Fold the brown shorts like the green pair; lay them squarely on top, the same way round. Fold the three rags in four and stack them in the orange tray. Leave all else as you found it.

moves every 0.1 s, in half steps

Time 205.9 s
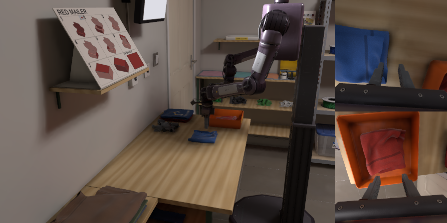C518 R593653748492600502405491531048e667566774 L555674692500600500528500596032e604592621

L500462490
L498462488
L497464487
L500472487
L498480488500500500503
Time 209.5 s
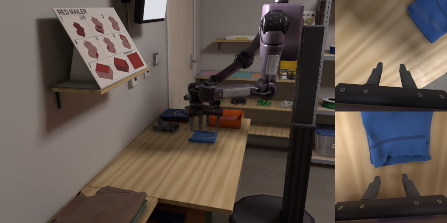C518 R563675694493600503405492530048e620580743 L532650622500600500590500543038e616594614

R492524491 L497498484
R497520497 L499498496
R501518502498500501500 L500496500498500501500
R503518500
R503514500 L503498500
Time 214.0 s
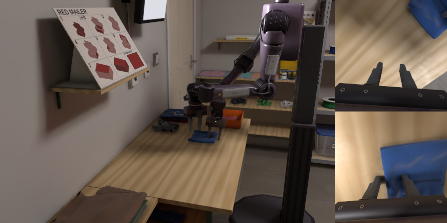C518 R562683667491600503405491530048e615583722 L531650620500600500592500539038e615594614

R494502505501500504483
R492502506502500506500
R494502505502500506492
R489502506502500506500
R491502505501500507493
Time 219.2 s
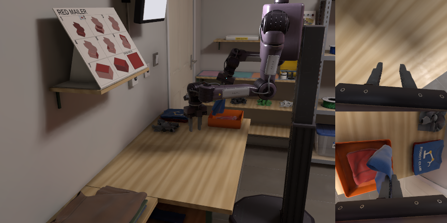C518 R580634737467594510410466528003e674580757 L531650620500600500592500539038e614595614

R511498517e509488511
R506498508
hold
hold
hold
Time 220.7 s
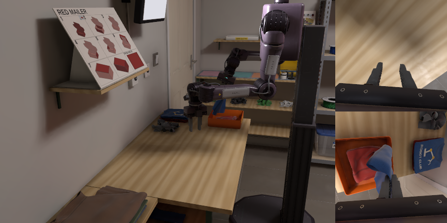C518 R581634739467594510410466528003e676578758 L531650620500600500592500539038e614595614

hold
R502506499
R503514500
R503522503
R501530502
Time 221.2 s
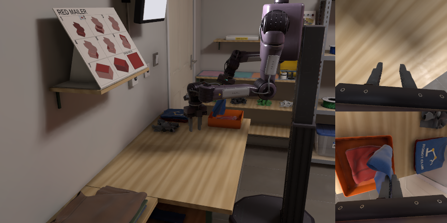C518 R581638740468594510410466528003e677577760 L531650620500600500592500539038e614595614

R497534500
R493536504
R478536508
R469536510
R478534508
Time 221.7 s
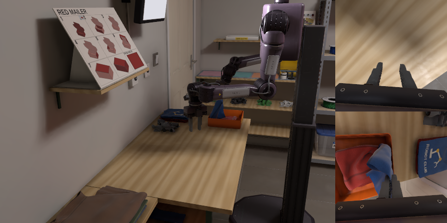C518 R576648742467594510410466528003e674576762 L531650620500600500592500539038e614595614

R496532501
R518532493
R532532489
R541532487
R544532487
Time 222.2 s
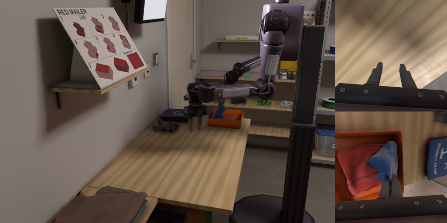C518 R582658740467594510410466528003e676574764 L531650620500600500592500539038e615595614

R541532487500500500500
R537532488
R535534489499500498500
R535532489500500497500
R534530488
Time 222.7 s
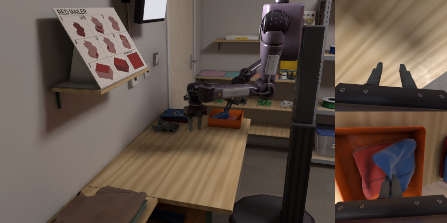C518 R592667737469594510410467528003e680571765 L531650620500600500592500539038e614595614

R534530488499500498500
R531526490
R526522491
R522518492502500499500
R519516492
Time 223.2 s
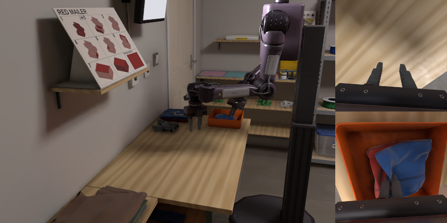C518 R598674735470595510409468528003e681571764 L531650620500600500592500539038e614595614

R515512493499500498500
R512508495
R507504496
hold
hold
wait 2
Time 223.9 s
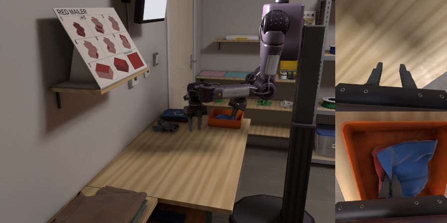C518 R601676734470595509409469528003e682571764 L531650620500600500592500539038e614595614

R502498499500500497517
R503496497499500493521
R506496498498500491500
R509496498498500491500
R513498497496500493500
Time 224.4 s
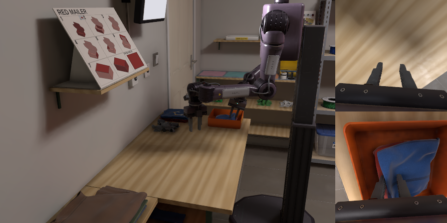C518 R602675733476597508407475529024e682572763 L531650620500600500592500539038e614595614

R515498496495500491500
R516496494497500487500
R517494496496500485500
R515490496494500487500
R512484495498500488500
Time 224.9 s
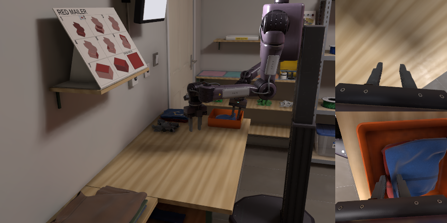C518 R606674733487599503405487530024e682574761 L531650620500600500592500539038e614595614

R508470494499500493500
R506456495499500496503
R505452496
R499456496499500498506
R492460494
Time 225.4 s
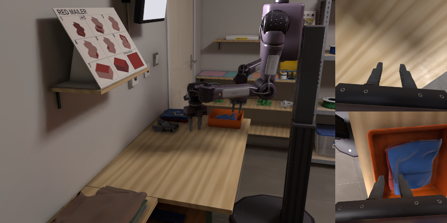C518 R607663731491600502405491530030e683574760 L531650620500600500592500539038e614595614

R488464492502500499503
R480464488
R474466488500500500500
R470472486
R467476486500500500504
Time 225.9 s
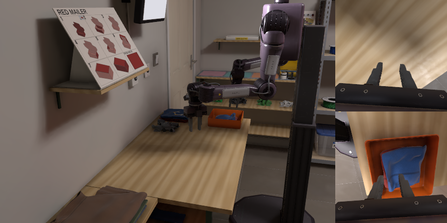C518 R600654729491600503405491530033e679580754 L531650620500600500592500539038e614595614

R470480486
R474484488
R478488489e458508506
R486492493e461494528
R496496498e477494519
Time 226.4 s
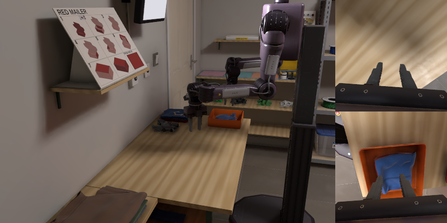C518 R593650726491600503405491530037e668584753 L531650620500600500592500539038e614595614

hold
hold
hold
hold
hold
R501500502
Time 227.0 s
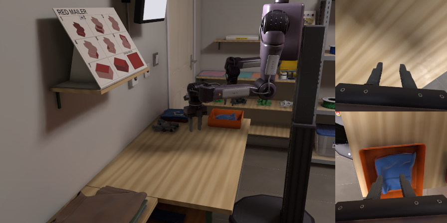C518 R593650726492600503405491530037e667584753 L531650620500600500592500539038e615595614

hold
hold
hold
B503501500
B513504500
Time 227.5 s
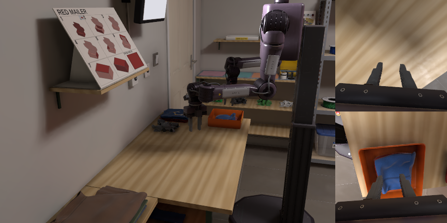C518 R593650726491600503405491530037e667584754 L530650620499600500592500539038e614595614

B526509500
B535512501
B537513501
B533512501
B524509500
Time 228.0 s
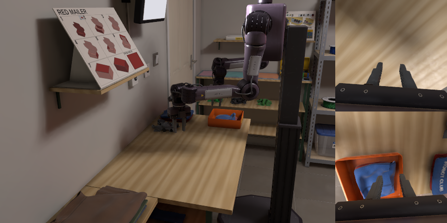C518 R571650725492600503405492530037e648584753 L509651619500600500592500539038e595594613

B511504500
hold
hold
hold
hold
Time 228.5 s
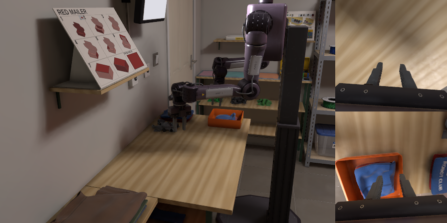C518 R573649725491600503405491529037e646583753 L511649619499600500592501539038e594595613

hold
hold
hold
R507498499 L509496498500500500500
hold
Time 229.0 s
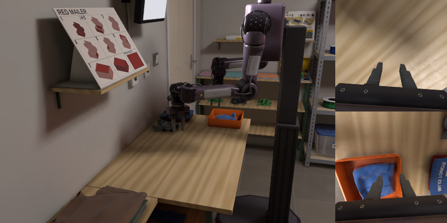C518 R571650725491600503405491529037e646583753 L510650619500600500592500539038e593595613

L501498502
L498500510500502500500
L498502520501506502500
L499502530500508503500
L502504540500510503500
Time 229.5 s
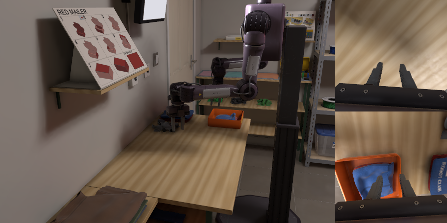C518 R571650725492600503405491529037e646584753 L509650625499600500594501534038e593595612

L501504551501514502500
L497506562501518502500
L496508573501520504500
L498512579501520504500
L497512581501520504500
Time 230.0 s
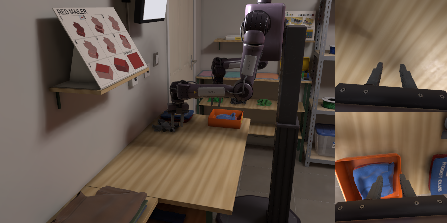C518 R571650725492600503405491529037e646584753 L508653644496600501598503517038e588594609

L498512579501522504500
L499514581501520504500
L499516581501514502500
L499516581501512502500
L499518581501514504500
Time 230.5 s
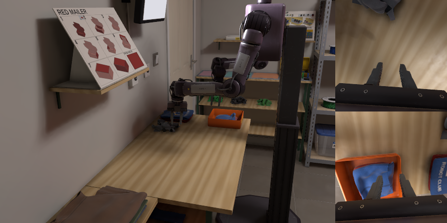C518 R571650725492600503405491529037e646583753 L507657665494600501600506503038e577592610

L500520578501512504500
L499520574501512504500
L499518565503510503500
L500516557503508503500
L501514548501508504500
